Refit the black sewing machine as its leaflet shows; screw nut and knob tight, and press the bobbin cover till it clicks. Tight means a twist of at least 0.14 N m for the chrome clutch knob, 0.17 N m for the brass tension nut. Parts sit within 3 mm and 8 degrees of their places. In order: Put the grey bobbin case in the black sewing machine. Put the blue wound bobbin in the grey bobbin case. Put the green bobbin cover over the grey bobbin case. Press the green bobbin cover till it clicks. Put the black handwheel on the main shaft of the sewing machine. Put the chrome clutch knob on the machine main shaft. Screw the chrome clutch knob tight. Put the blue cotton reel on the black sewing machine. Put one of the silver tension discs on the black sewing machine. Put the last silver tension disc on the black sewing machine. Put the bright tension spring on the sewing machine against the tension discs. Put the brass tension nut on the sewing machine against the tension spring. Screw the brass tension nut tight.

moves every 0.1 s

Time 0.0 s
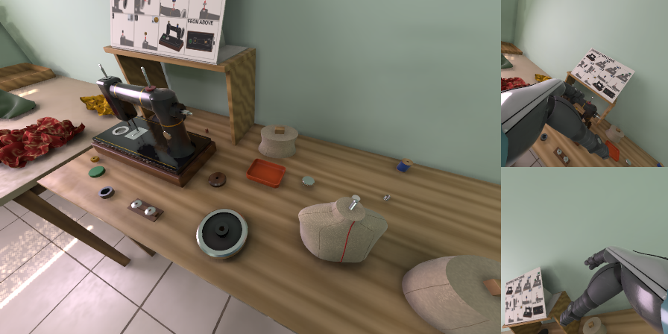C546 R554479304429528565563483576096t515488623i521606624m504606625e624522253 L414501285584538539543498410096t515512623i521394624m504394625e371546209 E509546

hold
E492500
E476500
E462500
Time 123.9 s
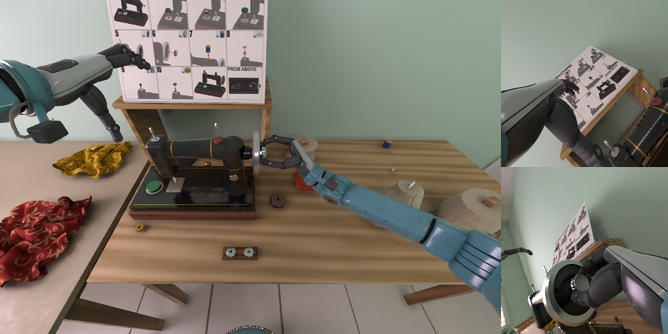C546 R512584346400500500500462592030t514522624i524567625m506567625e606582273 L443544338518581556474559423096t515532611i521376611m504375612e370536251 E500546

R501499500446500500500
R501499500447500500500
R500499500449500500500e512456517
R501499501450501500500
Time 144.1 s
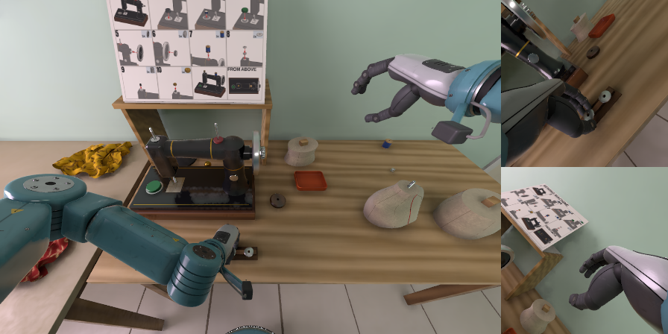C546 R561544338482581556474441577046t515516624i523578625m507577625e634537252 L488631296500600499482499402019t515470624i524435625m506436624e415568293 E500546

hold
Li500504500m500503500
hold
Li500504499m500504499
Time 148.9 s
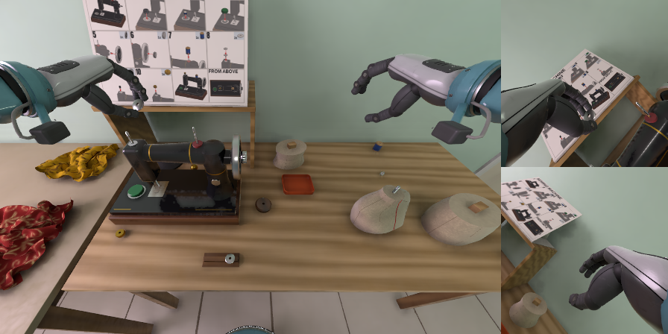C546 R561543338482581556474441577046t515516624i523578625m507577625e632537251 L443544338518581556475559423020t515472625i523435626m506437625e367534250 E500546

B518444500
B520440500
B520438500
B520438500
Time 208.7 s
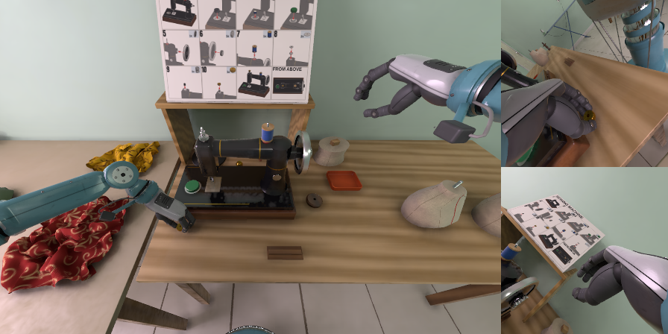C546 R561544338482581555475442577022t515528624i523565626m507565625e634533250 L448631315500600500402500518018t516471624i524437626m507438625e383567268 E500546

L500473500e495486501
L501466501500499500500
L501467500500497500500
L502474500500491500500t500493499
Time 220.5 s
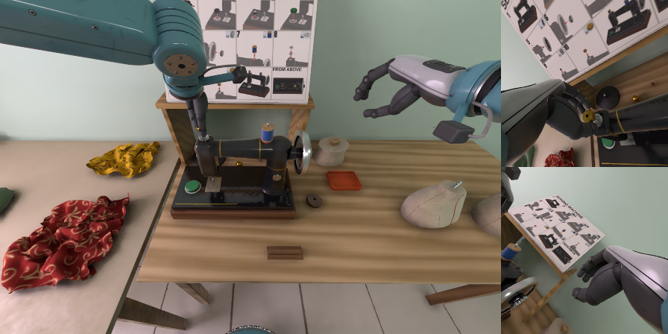C546 R561544338482582555475442578022t515528624i523565626m507565625e634533250 L471563347500600500549500413030t515476624i524430625m506431626e423497287 E500546

L501500499500443500500e546515520
L501501499500443500500
L501502499499443500500
L501501499499443501500
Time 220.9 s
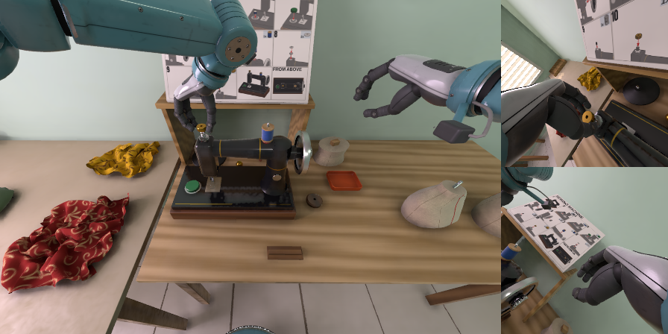C546 R561544338482582555475442578022t515528624i523565626m507565625e634533250 L471563347500600500594500467030t515476624i524430625m506431626e441504294 E500546

L501501499500448501500
L501501499500469501500
L500501500500489500500
L500500500500499500500
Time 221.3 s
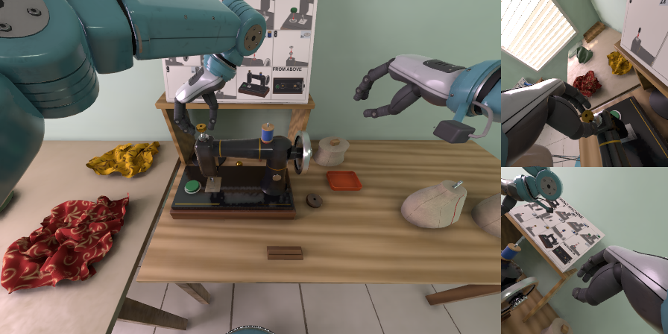C546 R561544338482582555475442577022t515528624i523565626m507565625e634533250 L471563347500600500597500526030t515476624i524430625m506431626e452512297 E500546

hold
L500500500i500501500m500501500
Lt500495500i500505500m500506500
L500500500500501500500
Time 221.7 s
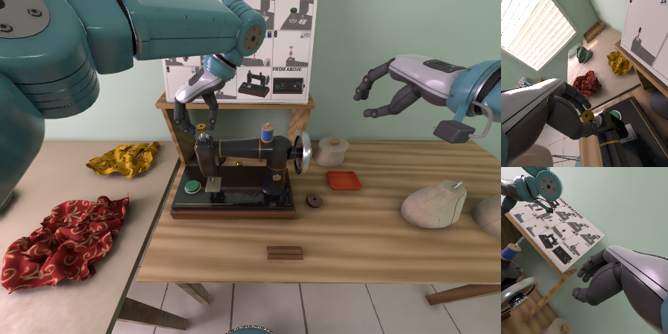C546 R561544338482581555475442577022t515528624i523565626m507565625e634533250 L471563347499600500597501525028t515475624i524432625m506432626e452512297 E500546

L500500500500502500500i500505500m500506500
L500500500500502500500t500501500i500505500m500505500
L499500500500502500500t500495499i499502500m500503499
L500500500500502500500t501486496i499505498m500506497
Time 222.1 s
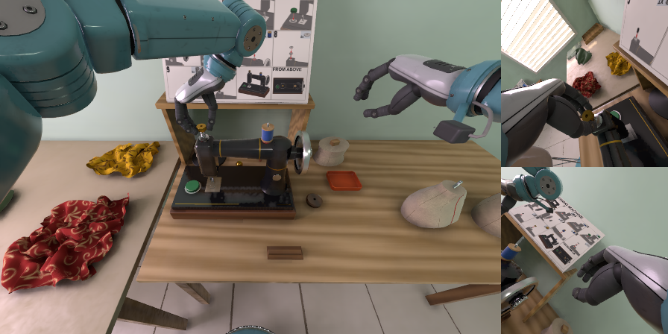C546 R561544338482581555475442577022t515528624i523565626m507565625e634533250 L471563347499600500597501523020t515473624i524438626m506438626e451511297 E500546

L500500501500515500500t502479494i499507497m499508496
L500500501500536500500t501484495i499505498m499506497
L499499500500551499500t501484496i499507498m500508497e462474489
L499499500500556499500t501482495m500509497e453481489
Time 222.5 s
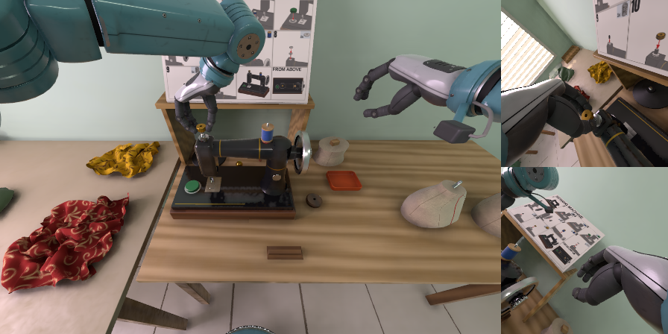C546 R561544338482581555475442577022t515528624i523565626m507565625e634533250 L471563347499600500599501489017t516470624i523438625m506438625e442505295 E500546

L499499500500557500500t501480493i499509497m500510496
L499499500500557500500t501477492i499510497
L499500500499557500500t501478492i499509497e447500486
L499500501499556499500t501479493
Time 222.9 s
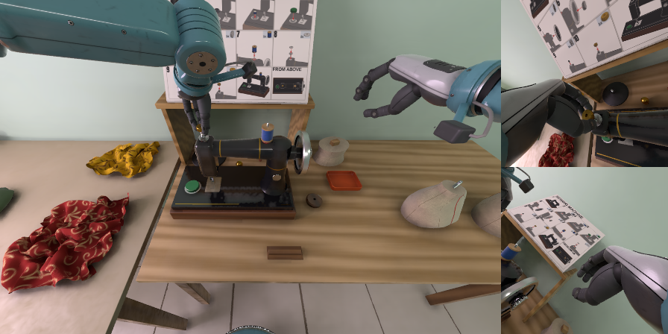C546 R561544338482581555475442577022t515528624i523565626m507565625e634533250 L471563347499600499551500414016t516470624i524439625m506438625e421503290 E500546

L499499501499556499500t501480493i498508497e449513485
L499499500500557499500
L499500500500555499500t500481494m500508496
L499500501500552499500t500482494e471525493
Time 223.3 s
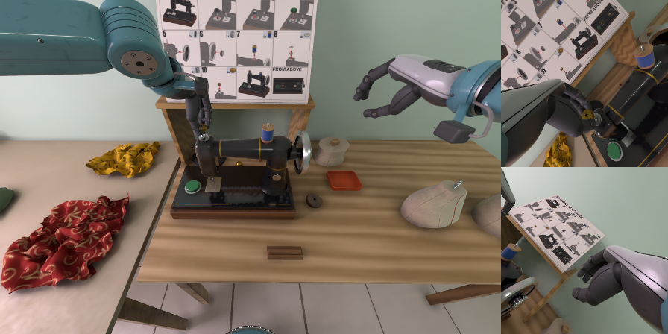C546 R561544338482581555475442577022t515528624i523565626m507565625e634533250 L471563347499600499474499404016t516469624i524438625m506438625e402510285 E500546

L499499501500549499500
L499499501500547499500t500481494m499509496e492521503
L499499501499546499500
L499499501499548499500
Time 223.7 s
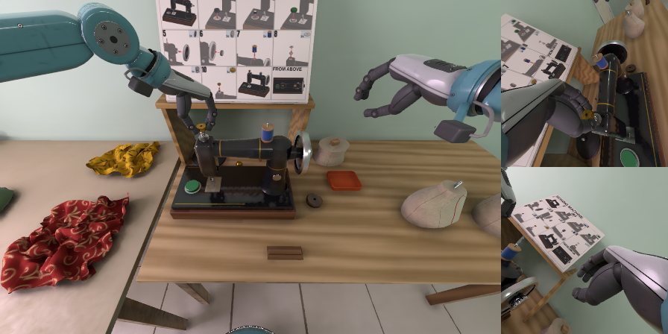C546 R561544338482581555475442577022t515528624i523565626m507565625e634533250 L471563347499600499419499442016t516469624i524438625m506438625e398519286 E500546

L500500501499552499500e520521519
L500499501500555499500
L500499501500556499500
L500500501499555499500
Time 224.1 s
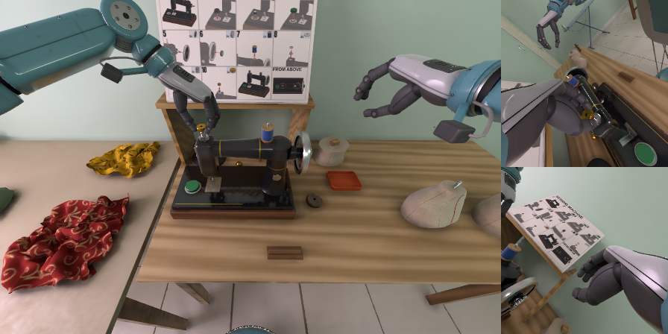C546 R561544338482581555475442577022t515528624i523565626m507565625e634533250 L471563347499600500401499515016t516469624i524437625m506438625e410527296 E500546

L500500501499552500500
L500499500500541500500
L500499499500522500500
hold
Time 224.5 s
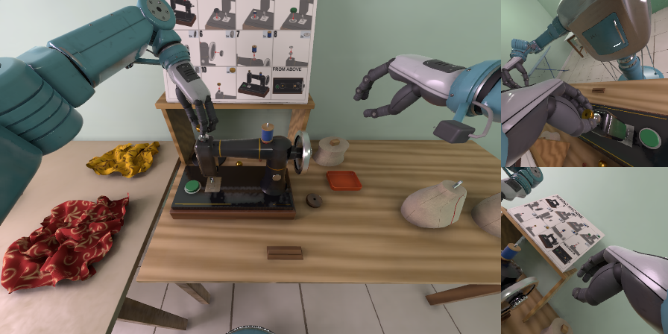C546 R561544338482582555475442578022t515528624i523565626m507565625e634533250 L471563347500600500424500566016t516468624i524437625m506438625e431528302 E500546

L500499500t499485495
Lt498489496i499507498m501507497
hold
Lt499488496
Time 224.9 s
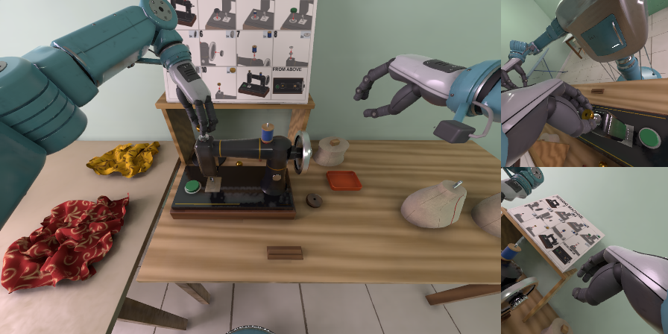C546 R561544338482581555475442577022t515528624i523565626m507565625e634533250 L471563347500600500425500566017t515469624i524437625m507437625e432528302 E500546

Lt500485496i498508498m499508497
Lt500492498i499504499m500505499
L500500500500499500500t500499500i500501500m500501500
L500500500500490501500t500501500i500499500m500499500e485497497
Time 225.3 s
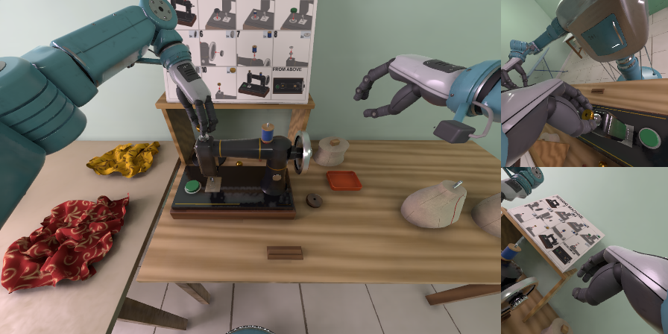C546 R561544338482581555475442577022t515528624i523565626m507565625e634533250 L471563347500600500425500566018t515470624i524437625m507437626e432528302 E500546

L500500500500472501500t500502500i500498500
L499500500500456500500t500502500i500498500m500498500
L499500500500448499500t500502500i500497500m500497500e438497477
L500500500500445499500t500503499i500496499m500496499
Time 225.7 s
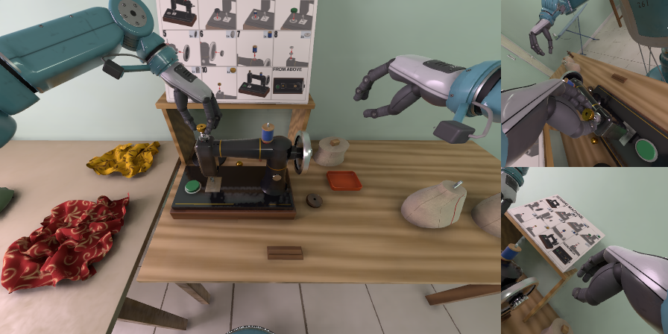C546 R561544338482582555475442577022t515528624i523565626m507565625e634533250 L471563347498600500400498507024t515473624i525433625m506434626e412527296 E500546

L501500499501444499500
L501499499501445499500t500502500i500499500e469475474
L500499499501448499500
L500499499501451499500e495466483
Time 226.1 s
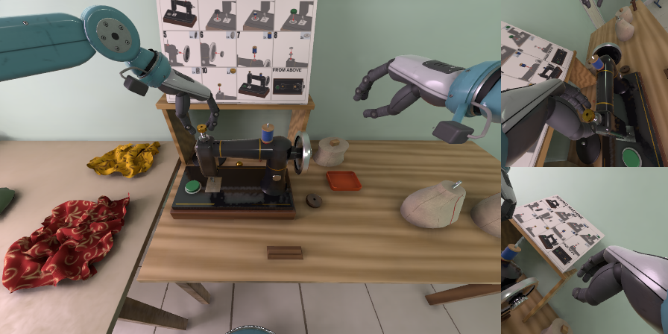C546 R561544338482581555475442577022t515528624i523565626m507565625e634533250 L471564347498600499423498436029t515475624i524431625m506431625e399518287 E500546

L501501500501453499500i499500500
L501500500500453499500t500501500
L500499500500451500500e525470500
L500499500501448500500
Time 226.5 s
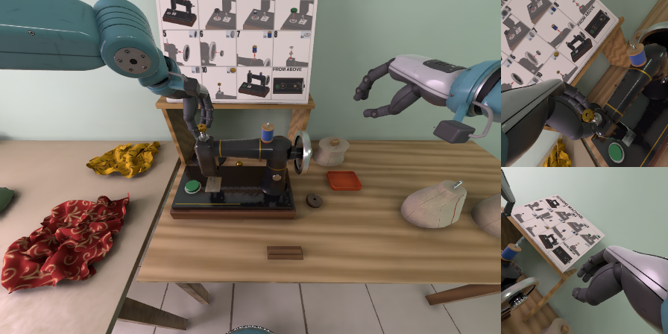C546 R561544338482581555475442577022t515528624i523565626m507565625e634533250 L471563347499600499482499402029t514476624i524431625m506431625e404505284 E500546

L501500500501445500500e544475508
L501500500500443500500
L500500501500442501500
L500500500500442501500
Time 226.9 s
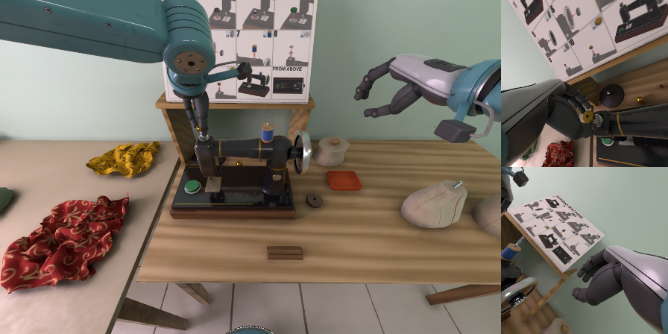C546 R561544338482581555475442577022t515528624i523565626m507565625e634533250 L471563347500600500559500420030t514476624i523431625m506431625e423498288 E500546

L501500499500443501500
L501501499500443501500
L501501499500443500500
L501501499500443500500
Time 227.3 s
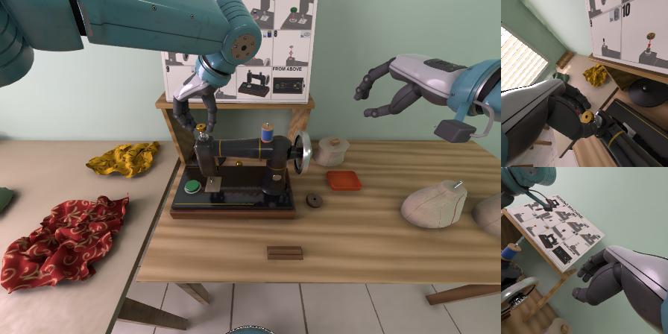C546 R561544338482582555475442578022t515528624i523565626m507565625e634533250 L471563347500600500599500489030t514476624i523431625m506431625e442503294 E500546

L501500499500450500500
L501501499499471501500
hold
hold
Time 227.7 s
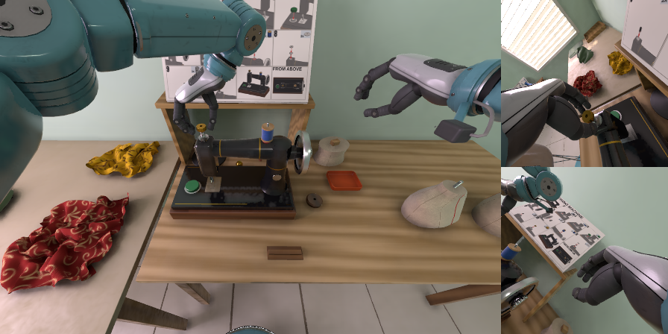C546 R561544338482582555475442577022t515528624i523565626m507565625e634533250 L471563347499600499597501526030t514476624i523431625m506431625e452511297 E500546

hold
hold
L500500500500501500500t501496500i500504500m500504500
L500500500500502499500
L500500500500502499500t501496500m500504500
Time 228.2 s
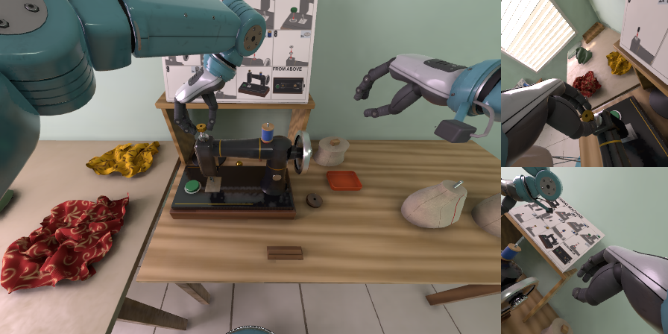C546 R561544338482581555475442577022t515528624i523565626m507565625e634533250 L471563347500600499597500524023t515473624i523435625m506434625e452511297 E500546

L500500500500502500500t500496500i500504500m500504500
L500500500500505500500t500501500m500504500
L500500501500524500500t500502500i500504500m500504500
L499500501500544500500t500495499i500501500m500501500
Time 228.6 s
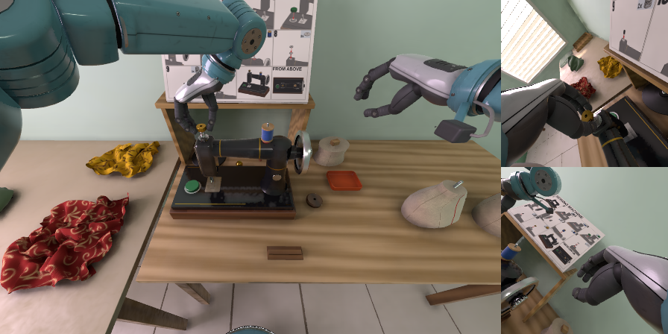C546 R561544338482581555475442577022t515528624i523565626m507565625e634533250 L471563347499600499600501500021t515474624i524438625m506437625e449508296 E500546

L500499500500554500500t501485496i499504498m500505497
L500499499500556499500t502477493i499508497m499508496e451487491
L499500500500556499500t501478493i499509497m499509496
L499499500500556499500t501479493i499510497m500510496
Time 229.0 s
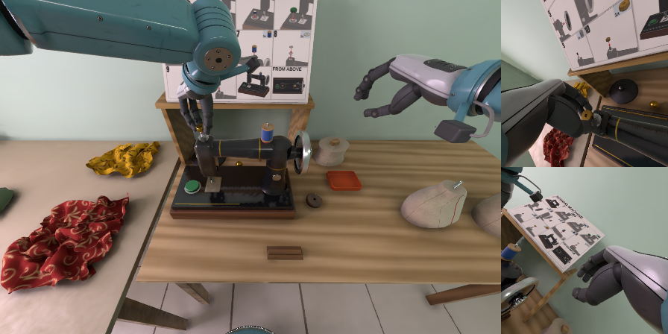C546 R561544338482581555475442577022t515528624i523565626m507565625e634533250 L471564347499600500569500428016t516470624i524439625m506438624e429502292 E500546

L499499500499556500500m500510496
L499499500499556500500e449508485
L499499500500556499500
L499499500500556499500
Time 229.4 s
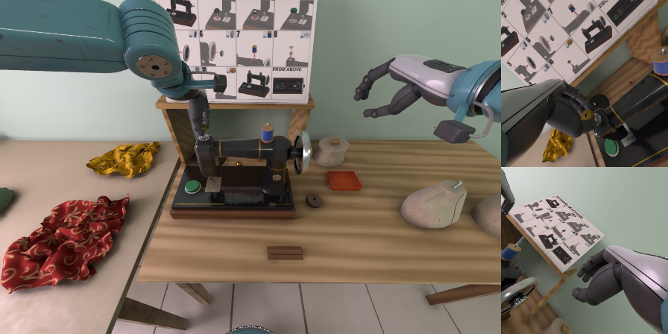C546 R561544338482581555475442577022t515528624i523565626m507565625e634533250 L472564347499600500505500400016t516469624i524439625m506438625e409506287 E500546

L499500501499553499500
L499500501499550499500e478523496
L499499501499548499500
L499499501499546499500e495520504
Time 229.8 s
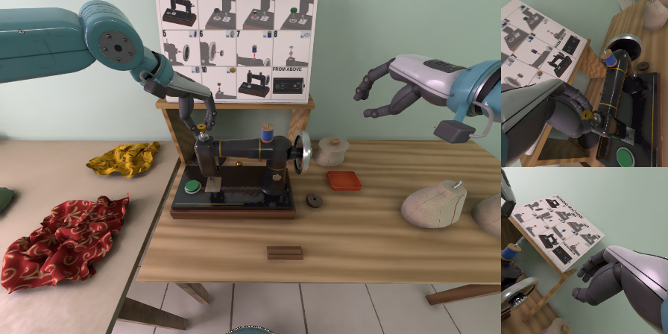C546 R561544338482581555475442577022t515528624i523565626m507565625e634533250 L471564347499600500430499429016t516469624i524438625m506438625e398516285 E500546

L499500501499546499500
L499500501499549499500
L499499501499552499500
L499499501499555499500t499480493e538514525
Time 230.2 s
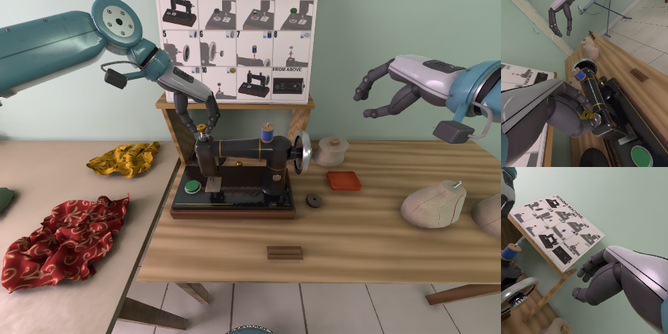C546 R561544338482582555475442578022t515528624i523565626m507565625e634533250 L471564347499600500400499493016t517469624i524438625m506438625e403526291 E500546

L500500501499555500500
L500499501499553500500
L500500501499550500500
L500499500499534500500
